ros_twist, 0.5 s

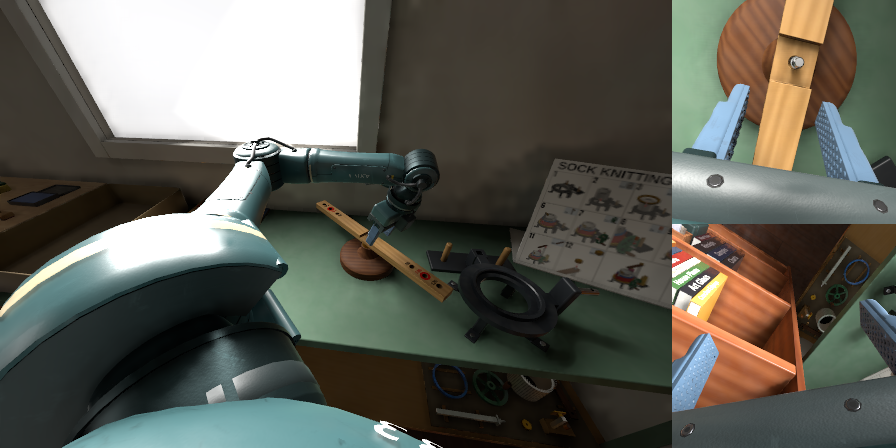R 398 -257 405, 0 0 -100, 0 100 0, 110. L 443 353 119, 0 33 -94, 100 0 0, 53. Base. Head 52 36. Camera 83 69 479, 49 64 -59, 79 -61 0

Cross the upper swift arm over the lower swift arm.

right_twist: {linear: {x: 0.000, y: 0.000, z: 0.000}, angular: {x: 0.00, y: 0.00, z: 0.00}}
right_gripper: {position: 0.110}
left_twist: {linear: {x: -0.145, y: 0.138, z: 0.071}, angular: {x: 0.01, y: 0.00, z: -0.21}}
left_gripper: {position: 0.053}
cmd_vel: {linear: {x: 0.000, y: 0.000}, angular: {z: 0.000}}
head: {pan: 0.00, tilt: 0.00}
